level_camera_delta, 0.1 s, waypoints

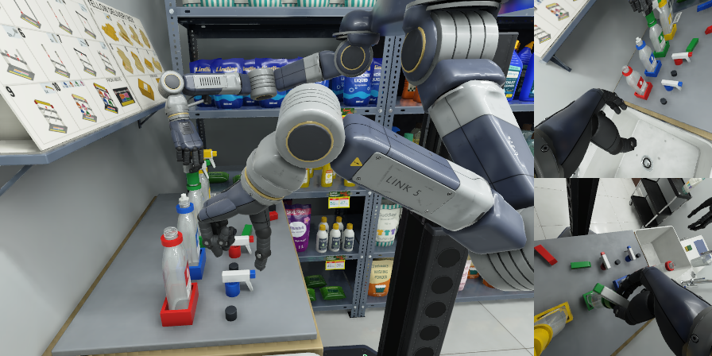R -231 276 828, -18 96 22, 60 28 -75, 18, tips 15 30 125, 24 63 125, 6 63 126, -10 40 66, -21 39 59. L -44 262 366, 0 100 0, 84 0 -55, 57, tips 15 -11 125, 24 -83 126, 6 -83 126, -10 -40 66, -21 -39 59. Base. Camera 563, 0 36 93, 100 1 0

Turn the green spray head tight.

R500500501500532500485t500500499i500495500m500500500r500500500l500500500 L500500500500500500501t500500500i500500500r500500500l500500500
